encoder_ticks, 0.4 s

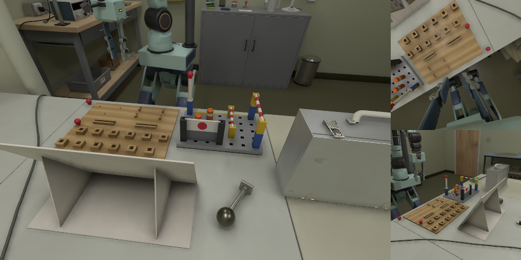R joints 28 1 25 118 0 61 4, 392 -18 262, 0 1 -100, -13 -99 -1, 40. Torso joints 279. Base. Camera 1093 473 533, -76 -18 -63, -26 97 3
2366,2060,2330,3395,2052,2737,2095,40,279,0,0,2048

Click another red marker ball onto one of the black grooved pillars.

2443,2129,2226,3348,2020,2712,2199,43,279,0,0,2048
